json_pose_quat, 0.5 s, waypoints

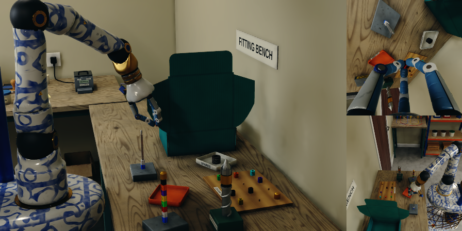R 410 164 1053, 39 0 -92, 92 0 39, 8, tips 0 -8 147, 12 6 147, -13 7 148. Base. Camera 179 -1390 1554, 18 94 -30, 98 -19 -3
{"arm": {"position": [0.410, 0.164, 1.053], "rotation": [0.141, 0.693, 0.692, 0.143], "gripper": 0.008, "thumb": [0.000, -0.008, 0.147], "index": [0.012, 0.006, 0.147], "middle": [-0.013, 0.007, 0.148]}, "base": [0.000, 0.000, 0.000]}

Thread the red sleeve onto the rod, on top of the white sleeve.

{"arm": {"position": [0.364, 0.210, 1.040], "rotation": [0.135, 0.695, 0.692, 0.140], "gripper": 0.004, "index": [0.009, 0.005, 0.146], "middle": [-0.009, 0.006, 0.147]}}
